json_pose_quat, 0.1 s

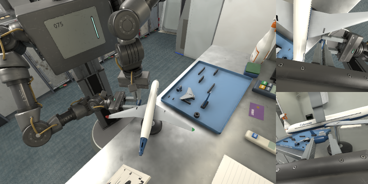R 443 66 82, 74 66 11, 67 -74 0, 35. L 455 64 139, 0 0 -100, -74 -68 0, 5. Base. Camera 807 -120 574, -61 33 -72, 57 81 -11
{"right": {"position": [0.443, 0.066, 0.082], "rotation": [0.267, -0.623, -0.237, -0.696], "gripper": 0.035}, "left": {"position": [0.455, 0.064, 0.139], "rotation": [0.002, 0.915, -0.402, 0.001], "gripper": 0.005}, "base": [0.000, 0.000, 0.000]}

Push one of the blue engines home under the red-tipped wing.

{"right": {"position": [0.467, 0.045, 0.081], "rotation": [0.267, -0.619, -0.232, -0.702], "gripper": 0.000}, "left": {"position": [0.478, 0.043, 0.142], "rotation": [0.001, 0.914, -0.406, 0.001], "gripper": 0.000}}
